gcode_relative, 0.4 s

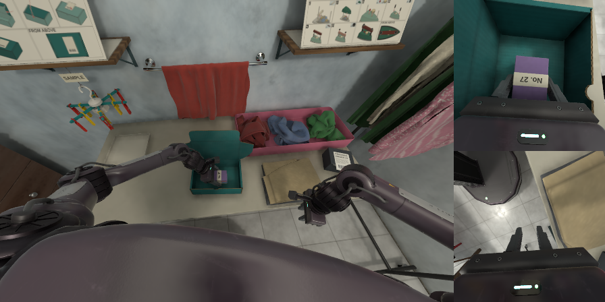R 314 -257 126, 0 1 -100, 100 -3 0, 30. L 455 114 21, 9 -51 -86, -98 -19 1, 68. Base. Head 10 55. Camera 126 12 761, 56 10 -82, 17 -99 0

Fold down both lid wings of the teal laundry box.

T1 G91 G1 X0.2 Y-0.1 Z28.0
T2 G91 G1 X-0.5 Y-0.2 Z28.2
